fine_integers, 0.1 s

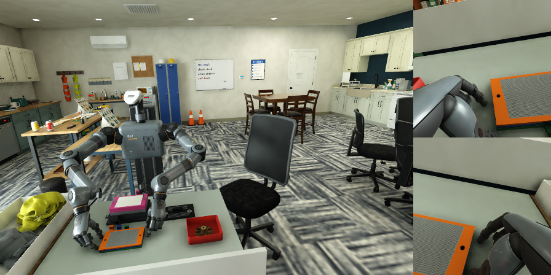R 751 -137 814, 2 44 -90, 98 -17 -6, 28, tips 17 16 123, 26 76 125, 6 44 75, -13 40 67. L 716 80 815, 9 -42 -90, -96 -28 4, 28, tips 18 -16 123, 26 -76 125, 6 -44 75, -13 -40 67. Base. Camera 1586 237 1491, -95 14 -28, 15 99 -4
75081,-13715,81432,-21362,-17628,-4340,2763,1716,1591,12341,2622,7644,12485,560,4364,7502,-1312,4039,6654,71639,8032,81455,22564,-16676,4723,2759,1811,-1603,12346,2620,-7638,12537,560,-4386,7543,-1310,-4033,6728,0,0,0

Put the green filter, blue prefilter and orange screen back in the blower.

75202,-13664,81326,-21293,-17621,-4278,2756,1733,1627,12342,2614,7658,12488,560,4373,7539,-1317,4043,6628,73632,8294,81339,21631,-17596,4399,2711,1666,-1615,12340,2623,-7633,12539,560,-4345,7493,-1312,-3990,6703,1,0,0
